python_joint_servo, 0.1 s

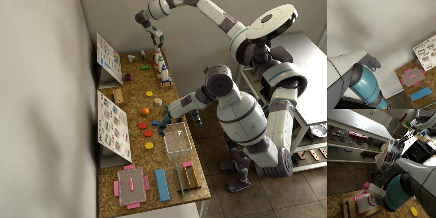R joints -28 126 -2 61 -27 96 13, 534 -744 219, -1 -1 -100, -74 67 0, 16, tips 22 38 153, 34 73 154, 10 74 154. L joints 109 58 -34 96 71 -112 24, 665 447 633, 0 0 -100, -100 0 0, 119, tips 21 14 152, 30 -130 154, 6 -130 154. Torso joints 493. Base. Camera 839 1047 1398, -12 -67 -73, -98 21 -3
right.servo_j([-0.496, 2.204, -0.035, 1.065, -0.470, 1.680, 0.220])
right.gripper.move(0.016)
right.move_thumb(0.022, 0.038, 0.153)
right.move_index(0.034, 0.073, 0.154)
right.move_middle(0.010, 0.074, 0.154)
left.servo_j([1.897, 1.010, -0.591, 1.670, 1.238, -1.952, 0.419])
left.gripper.move(0.119)
left.move_thumb(0.021, 0.014, 0.152)
left.move_index(0.030, -0.130, 0.154)
left.move_middle(0.006, -0.130, 0.154)
torso.move(0.493)
base.move(0.000, 0.000, 0.000)

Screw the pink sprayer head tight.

right.servo_j([-0.437, 2.131, -0.072, 1.051, -0.275, 1.604, 0.567])
right.gripper.move(0.001)
right.move_thumb(0.025, 0.073, 0.138)
right.move_index(0.031, 0.057, 0.148)
right.move_middle(0.008, 0.056, 0.146)
left.servo_j([1.897, 1.011, -0.590, 1.671, 1.239, -1.953, 0.420])
